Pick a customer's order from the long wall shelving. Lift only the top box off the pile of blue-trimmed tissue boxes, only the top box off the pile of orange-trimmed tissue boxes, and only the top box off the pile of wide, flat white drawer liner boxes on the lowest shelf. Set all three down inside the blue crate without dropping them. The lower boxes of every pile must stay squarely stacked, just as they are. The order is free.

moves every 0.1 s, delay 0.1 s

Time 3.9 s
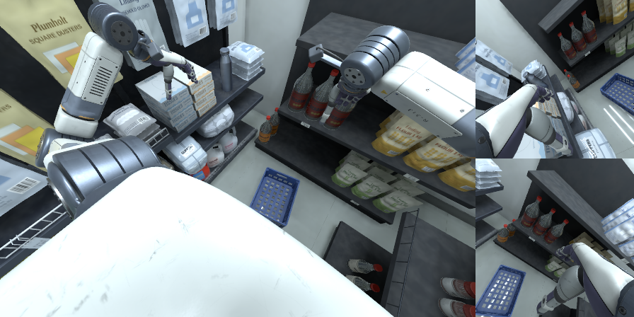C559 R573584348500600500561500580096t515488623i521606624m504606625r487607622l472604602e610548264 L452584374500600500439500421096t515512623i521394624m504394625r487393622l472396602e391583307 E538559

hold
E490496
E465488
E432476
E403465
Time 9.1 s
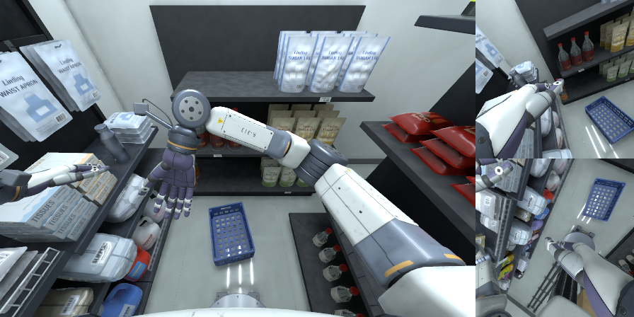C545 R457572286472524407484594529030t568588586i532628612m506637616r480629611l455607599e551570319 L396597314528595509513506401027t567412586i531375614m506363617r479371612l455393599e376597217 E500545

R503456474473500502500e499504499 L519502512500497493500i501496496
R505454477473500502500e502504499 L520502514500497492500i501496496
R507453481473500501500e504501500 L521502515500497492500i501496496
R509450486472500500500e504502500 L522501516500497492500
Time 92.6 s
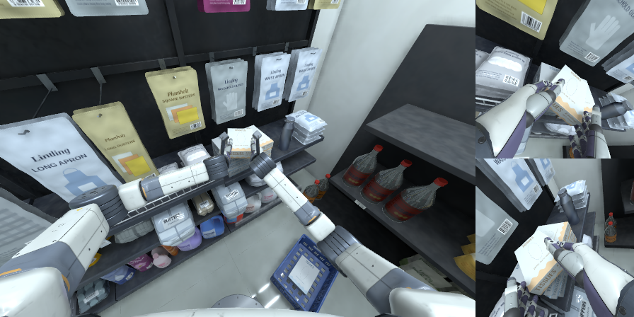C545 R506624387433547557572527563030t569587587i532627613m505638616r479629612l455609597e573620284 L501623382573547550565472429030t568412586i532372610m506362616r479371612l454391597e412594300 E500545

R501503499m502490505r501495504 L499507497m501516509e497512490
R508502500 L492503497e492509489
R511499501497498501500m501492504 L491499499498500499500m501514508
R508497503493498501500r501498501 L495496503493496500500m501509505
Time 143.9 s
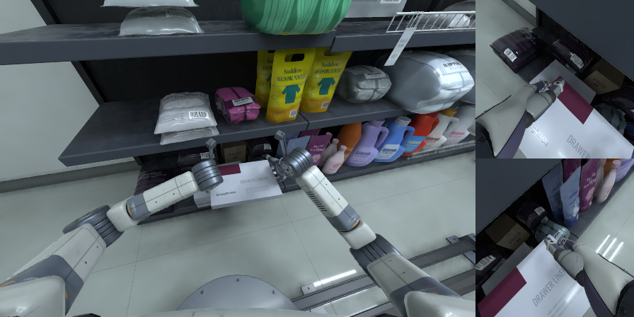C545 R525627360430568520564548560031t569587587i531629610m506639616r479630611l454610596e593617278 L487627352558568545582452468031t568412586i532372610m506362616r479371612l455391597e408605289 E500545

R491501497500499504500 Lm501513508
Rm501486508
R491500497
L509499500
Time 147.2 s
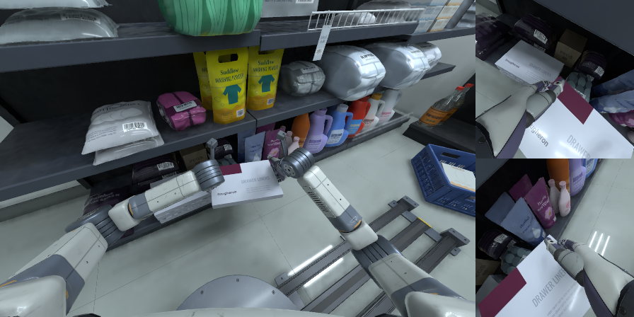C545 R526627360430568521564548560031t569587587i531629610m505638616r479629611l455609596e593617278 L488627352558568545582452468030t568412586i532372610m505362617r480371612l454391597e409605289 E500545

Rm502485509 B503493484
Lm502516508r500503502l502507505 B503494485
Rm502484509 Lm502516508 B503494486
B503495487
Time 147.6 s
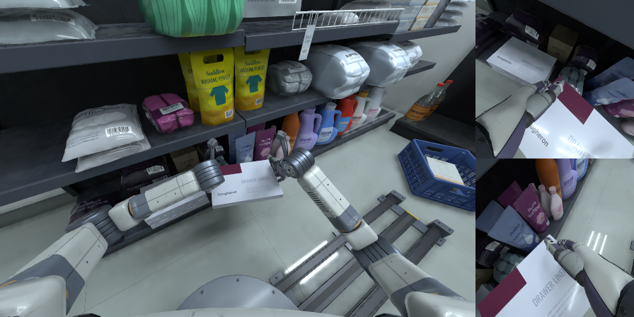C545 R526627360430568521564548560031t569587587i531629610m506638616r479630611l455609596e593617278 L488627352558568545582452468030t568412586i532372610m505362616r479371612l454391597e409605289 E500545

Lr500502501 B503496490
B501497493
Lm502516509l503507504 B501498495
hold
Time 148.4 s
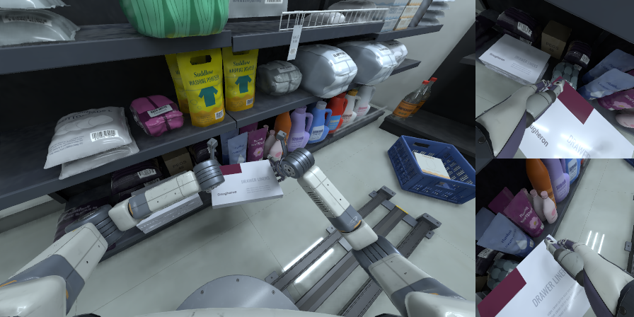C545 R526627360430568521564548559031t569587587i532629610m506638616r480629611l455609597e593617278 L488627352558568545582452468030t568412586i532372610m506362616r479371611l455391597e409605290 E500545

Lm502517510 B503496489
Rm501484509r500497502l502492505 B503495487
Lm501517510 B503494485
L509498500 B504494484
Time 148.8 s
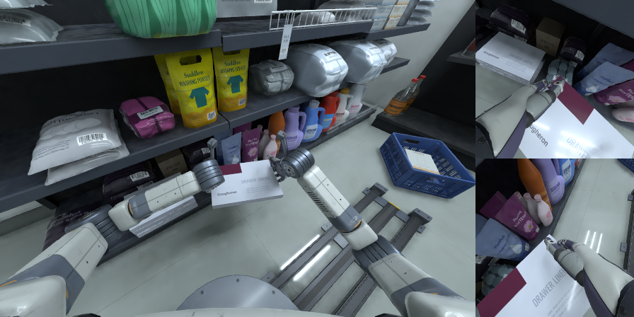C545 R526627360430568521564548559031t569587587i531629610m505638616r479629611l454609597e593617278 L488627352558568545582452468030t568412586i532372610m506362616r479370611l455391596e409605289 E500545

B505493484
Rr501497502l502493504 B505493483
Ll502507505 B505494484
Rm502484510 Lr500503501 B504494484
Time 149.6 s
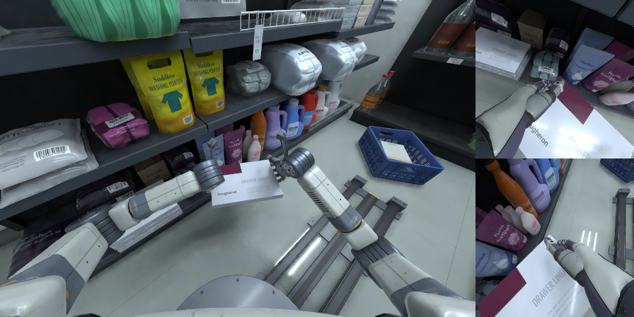C545 R526627360430568521564548559031t569587587i532629610m505638616r479629611l454609597e593617278 L488627352558568545582452468030t568412586i532372610m506362616r479371611l454391597e409605289 E500545

Lr500502502 B501498495
B501499497
Rm502483509 Lm502518510
Ll502508505 B501499497
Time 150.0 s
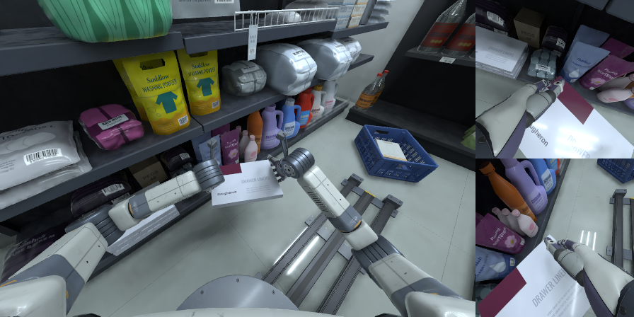C545 R526627360430568521564548560031t569587587i531629610m505638616r479629611l454609596e593617277 L488627352558568545582452468030t568412586i532372610m505362616r479370611l454391597e409605290 E500545

B502498495
Lr500503502 B502497492
B503496490
Rl502493505 B504496487
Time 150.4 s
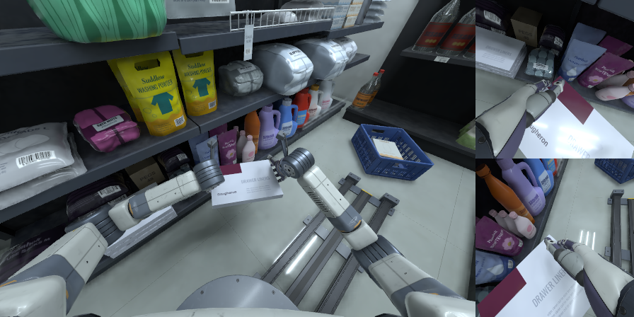C545 R526627360430568521564548559031t569587587i531629610m506638616r479629611l454609596e593617278 L488627352558568545582452468030t568412586i532372610m506362616r479371611l454391597e409605290 E500545

B505495485
Rr501498502 B505494484
Lm502519511 B505494484
Rl502493504 B505494484
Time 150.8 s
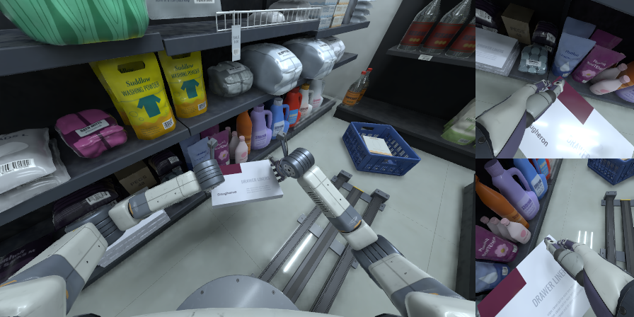C545 R526627360430568521564548559031t569587587i531629610m506638616r479630612l454609597e593617278 L488627352558568545582452468030t568412586i532372610m506362616r479371611l454391597e409605289 E500545

B505495484
Lr501502502 B505495484
B505495485
B505496487
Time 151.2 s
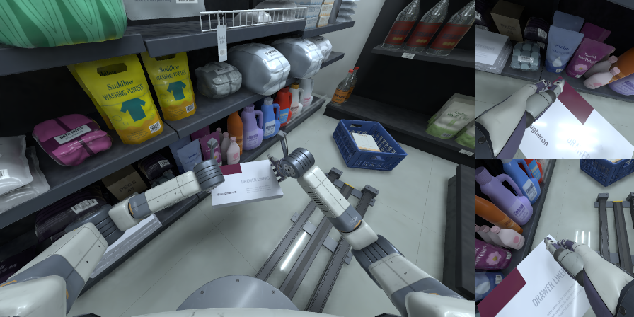C545 R526627360430568521564548559031t569587587i531629610m506638616r480630612l455609597e593617278 L488627352558568545582452468030t568412586i532372610m506362617r479371611l454391597e409605289 E500545

Lm502519510l502508504 B504496489
B503497491
Rr500497501 Lr500502502 B502498493
Ll502507504
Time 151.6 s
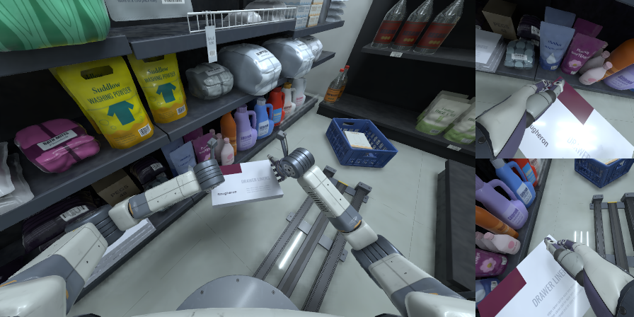C545 R526627360430568521564548559031t569587587i532629610m506638616r479630612l455609596e593617278 L488627352558568545582452469030t568412586i532372610m506363617r480371612l455392597e409605290 E500545

Rm501483510 B501500498
Lr500502501l502506504 B502499496
B503497491
Lm501518509 B504496488
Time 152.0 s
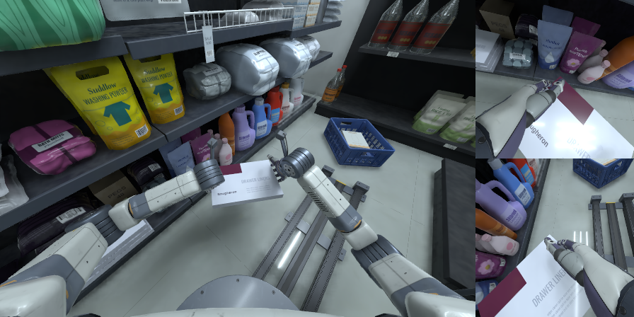C545 R526627360430568521565548559031t569587587i532629610m505638616r479629611l455609596e593617278 L488627353558568545582452468030t568412586i532372610m506363617r479371612l455392597e409605290 E500545

Lr500502500 B504496489
B502498493
B502499497
Rr501498502 Lm502518509 B504497500
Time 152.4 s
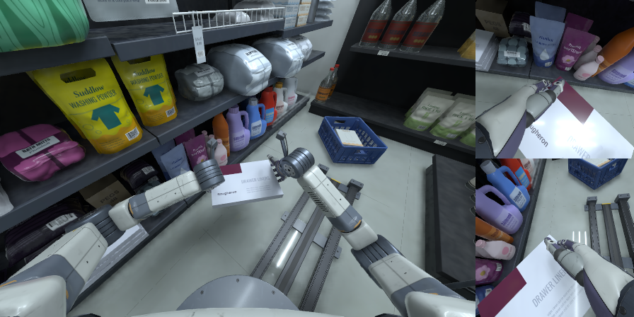C545 R526627360430568521564548559031t569587587i531629610m505638616r479629611l455609596e593617278 L488627352558568545582452469030t568412586i532372610m505363616r479371611l455391596e409605290 E500545

B509492500
Ll502506505 B515487500
Rm502482509l502494505 B520483500
Lr500501502 B525479500
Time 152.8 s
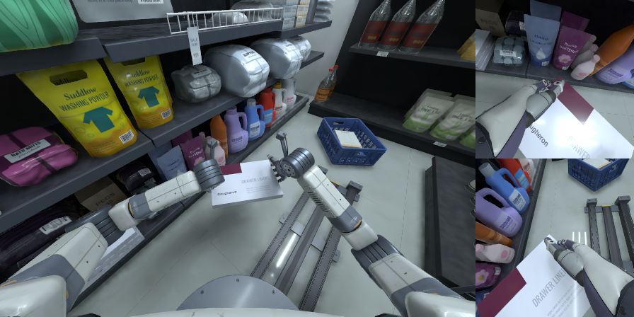C545 R526627360430568521564548559031t569587587i531629610m505638616r479630611l454609596e593617276 L488627352558568545582452468030t568412586i532372610m506363616r479371611l455391597e409605289 E500545

Rl502493505 Lm501518510 B530475499
B534471499
Ll502507504 B538468499
Rm501483510 Lm501518511 B542465499
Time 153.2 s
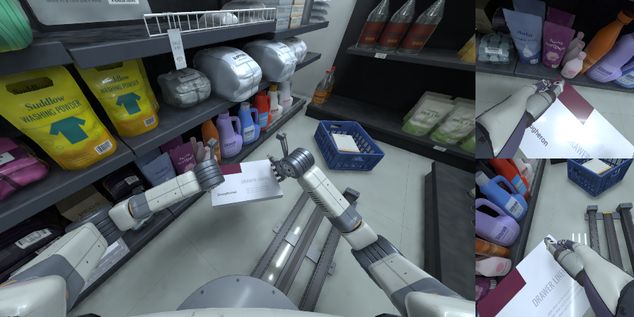C545 R526627360430568521564548559031t569587587i531629610m506637616r480629611l454609597e592617275 L488627353558568545582452469030t568412586i532372610m506362616r479370611l454390597e408605288 E500545

B545462499
B548460499
Rl502493504 B550458499
Lr501503501 B552456499
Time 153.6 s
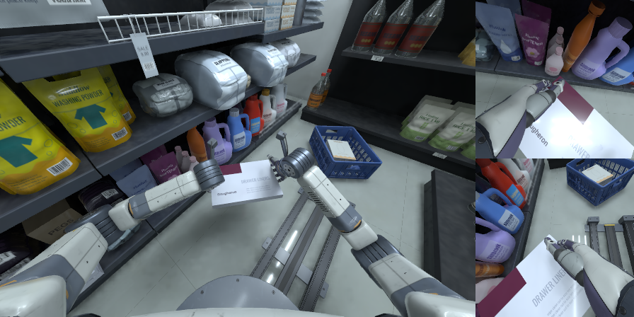C545 R526627360430568521564548559031t569587587i532629610m506638616r480629611l454609597e591617275 L488627352558568545582452468030t568412586i532372610m506362616r479370612l454391596e407605287 E500545

B555455499
B555455499
Ll502507504 B555454499
Rm501482510 B556453499
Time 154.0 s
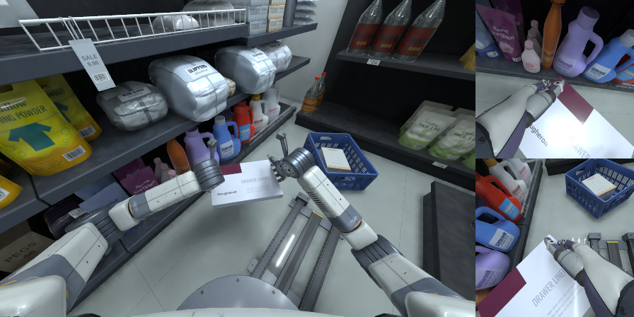C545 R526627360430568521564548559031t569587587i531629610m506638616r480629611l455609597e591617275 L488627353558568545582452468030t568412586i532372610m506362617r479371611l455391597e407605287 E500545

Lm501519510 B556454499
B554455499
Lr500502502 B553456499
Rr500497502 B551458499
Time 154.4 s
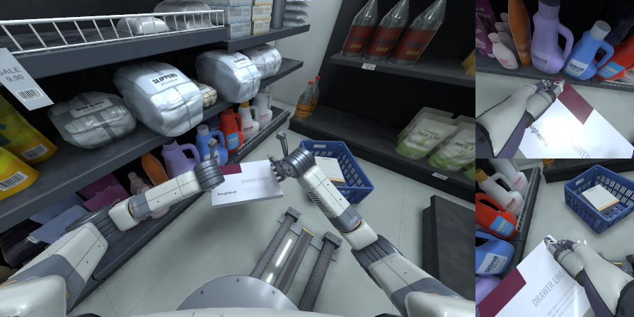C545 R526627360430568521564548559031t569587587i531629610m505638616r479629611l455609597e591617275 L488627353558568545582452468030t568412586i532372610m505362617r479371611l455391597e407605287 E500545

B548461499
B545463499
B541466500
Rm502482510 Lm502518509 B538469500
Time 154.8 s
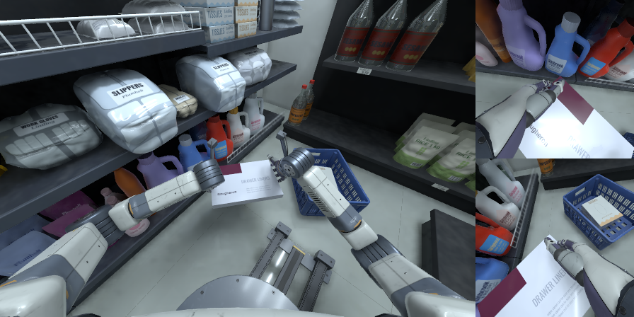C545 R526627360430568521564548559031t569587587i532629610m505638616r479629611l454609597e591617275 L488627352558568545582452469030t568412586i532372610m505363617r479371612l455391597e408605288 E500545

B534472499
B529476499
B524480500
R490500497 B520484500
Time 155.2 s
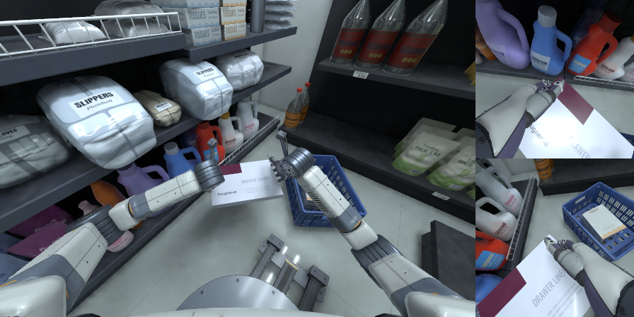C545 R526627360430568521564548559031t569587587i532629610m506638616r479629611l454609597e592617276 L488627352558568545582452469030t568412586i532372610m506363616r479371612l455391597e408605289 E500545

Lr501501501l501506504 B515488500
Rl502493504 Lm502518510 B509493500
Rr501498501
B500499499
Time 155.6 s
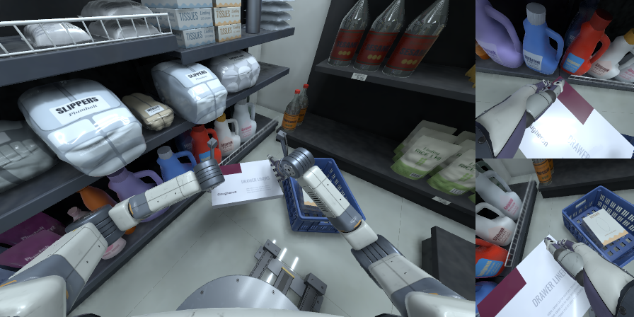C545 R526627360430568521564548559031t569587587i532629610m506638617r479629612l455609597e593617277 L488627352558568545582452469030t568412586i532372610m506362616r479370611l454391596e409605290 E500545

B501499497
Rl501494504 Lr500502501 B503498494
Ll502507505 B503497492
B504497491
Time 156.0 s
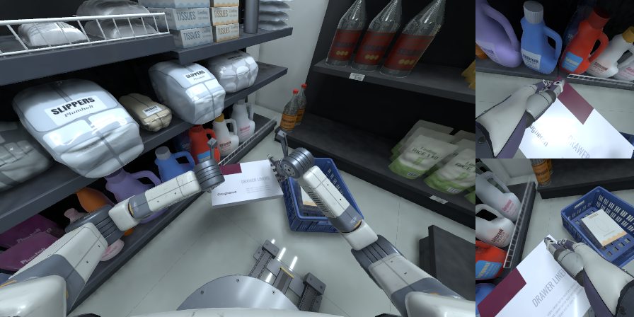C545 R526627360430568521564548559031t569587587i532629610m506638616r479629611l454609596e593617278 L488627352558568545582452469030t568412586i532372610m506362616r479370611l454391596e409605290 E500545

Lr501502501 B505497489
Rr500498502 Lm502519511 B505496487
B505495486
Lr500502502 B506495485
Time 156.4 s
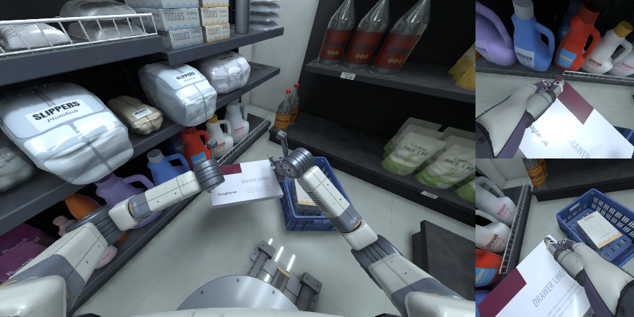C545 R526627360430568521564548559031t569587587i532629610m506638616r479630611l454609596e593617278 L488627352558568545582452469030t568412586i532372610m506362616r480370611l454391597e409605289 E500545

B507495484
Rl502493504 B508495483
Ll502507504 B508495483
B507495483
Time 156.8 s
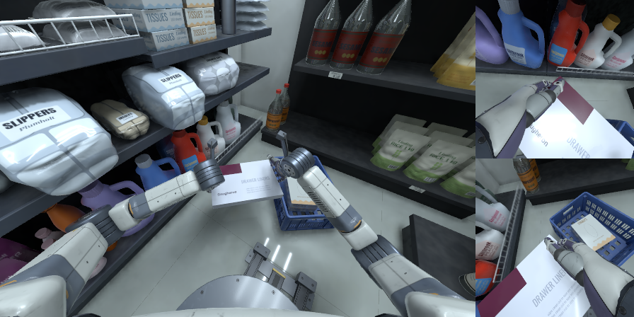C545 R526627360430568521564548559031t569587587i532629610m506638616r479630612l454609596e593617278 L488627352558568545582452469030t568412586i532372610m506362617r479370612l454391597e409605289 E500545

B507495483
Rm502481510 B507495484
B507496485
B506497486
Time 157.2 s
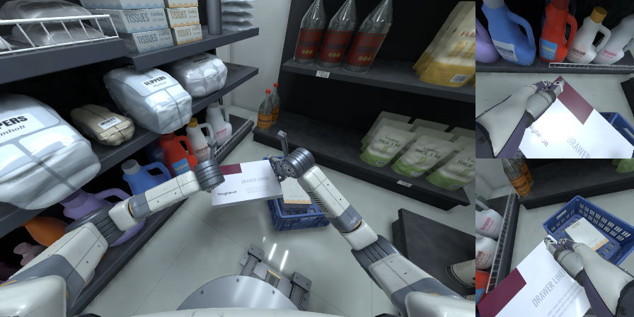C545 R526627360430568521564548559031t569587587i531629610m506638617r479630612l455609596e593617278 L488627352558568545582452469030t568412586i532372610m506362617r479371612l455391597e409605289 E500545

Rl502494504 Lr500502501 B506496487
Lm501519510 B505497489
B504498491
Rm501482510r501498501 B503498493
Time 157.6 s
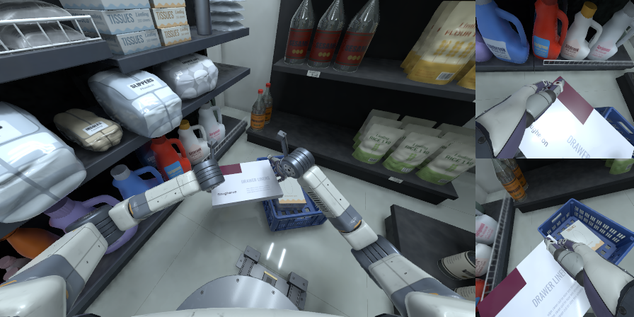C545 R526627360430568521564548559031t569587587i531629610m506637617r479629612l455609596e593617277 L488627352558568545582452469030t568412586i532372610m505362617r479371611l455391597e409605289 E500545

Lm502519510l502506504 B503499495
Rl501494505 B502499497
Lr501502501 B500499498
B501500498
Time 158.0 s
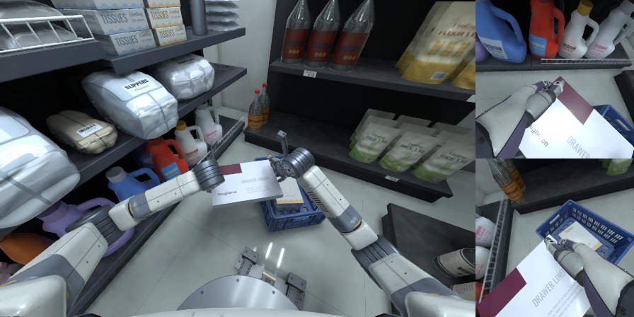C545 R526627360430568521565548559031t569587587i532629610m505638616r479630611l454610597e593617278 L488627352558568545582452469030t568412586i532372610m505363617r479371612l454391597e409605290 E500545

B502499496
Rl502494504 B503498493
B505498489
Rm502481510 Lr500501501 B506497487
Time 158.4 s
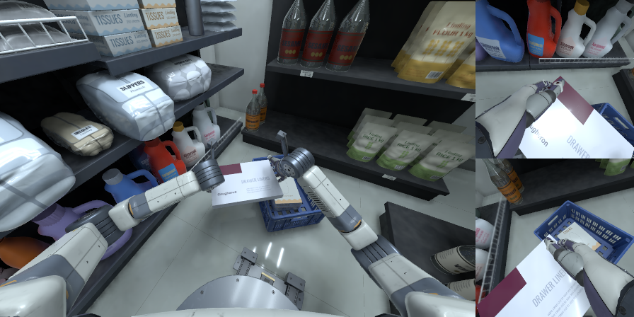C545 R526627360430568521565548559031t569587587i531629610m505638616r479630611l454610597e593617278 L488627353558568545582452469030t568412586i532372610m506363617r480371611l455391597e409605289 E500545

Rl502493504 Lm501518509 B507496486
B507496485
Rl502493503 B508496484
B508497483
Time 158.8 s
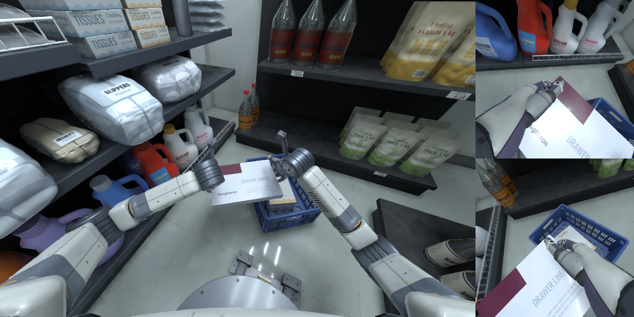C545 R526627360430568521564548559031t569587587i531629610m506637617r480629611l454609597e593617278 L488627352558568545582452469030t568412586i532372610m506362616r479370611l455391597e409605289 E500545

B508497483
Rr500498501 B508496484
Rl502494504 B507497486
Lm502519510 B507498487
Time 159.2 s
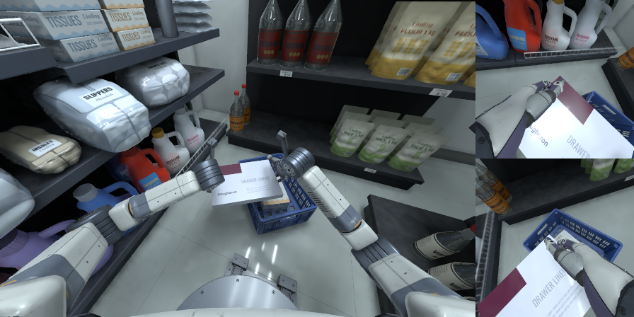C545 R526627360430568521564548559031t569587587i532629610m506637617r479629611l455609596e593617278 L488627352558568545582452469030t568412586i532372610m505362616r479370611l455391597e409605289 E500545

B506498488
Rm502482510l502494504 B505498490
Rr500498502 B503498493
B502499496
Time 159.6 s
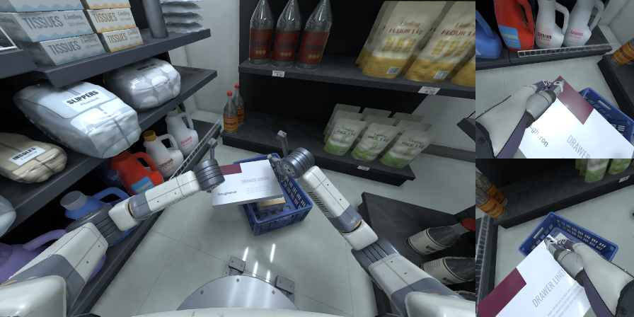C545 R526627360430568521564548559031t569587587i532629610m506637617r479629611l455609596e593617277 L488627352558568545582452469030t568412586i532372610m506362616r479370611l455391597e409605290 E500545

Lm502519511
Rl501494505 B501500498
B501499496
Rm501482510 B503498493
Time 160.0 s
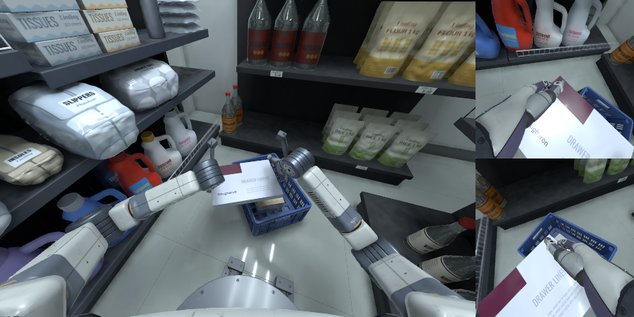C545 R526627360430568521564548559031t569587587i532629610m506638616r479630611l455609596e593617278 L488627352558568545582452469030t568412586i532372610m506362616r479370611l455391597e409605290 E500545

Lr500502502 B505499491
B506499488
B507497486
B508497485
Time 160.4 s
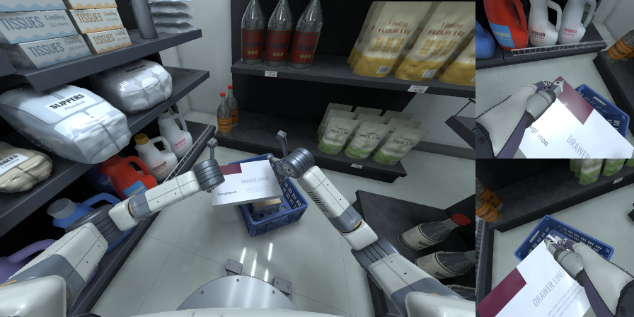C545 R526627360430568521564548559031t569587587i531629610m505638616r479630611l454609597e593617278 L488627352558568545582452469030t568412586i532372610m506362617r479370612l455391597e409605289 E500545

B508498484
Rl502493504 Lm501519510 B508498484
Lr500502501 B508497483
B509497484
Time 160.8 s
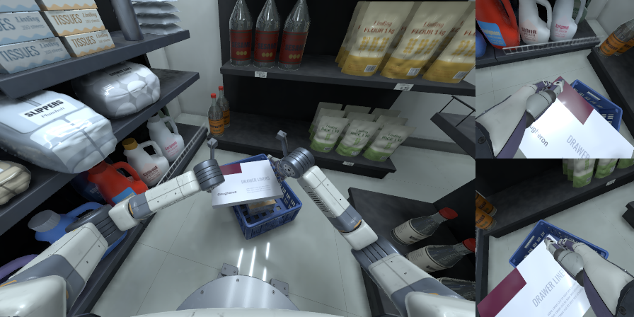C545 R526627360430568521564548559031t569587587i532629610m505638616r479630611l454609597e593617278 L488627352558568545582452469030t568412586i532372610m506362617r479370612l455391597e409605289 E500545

Rm502482510 Ll501506504 B508498485
Lr500502501 B507499486
B506499488
B505498490
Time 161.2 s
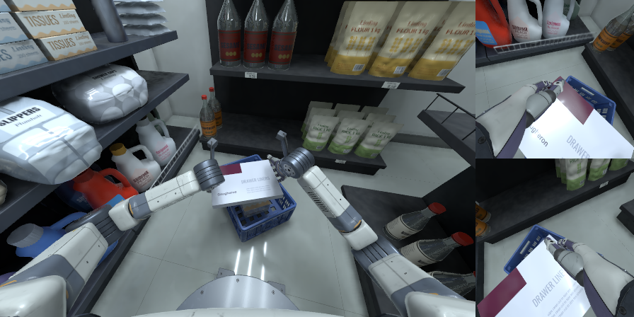C545 R526627360430568521564548559031t569587587i531629610m505638616r479630611l454609597e593617278 L488627353558568545582452469030t568412586i532372610m505362617r479371611l454391597e409605289 E500545

Rr501498501l503493504 Lm502519510l502506504 B504499493
B502500495
Rm502481510 Lr501502501
B501500498
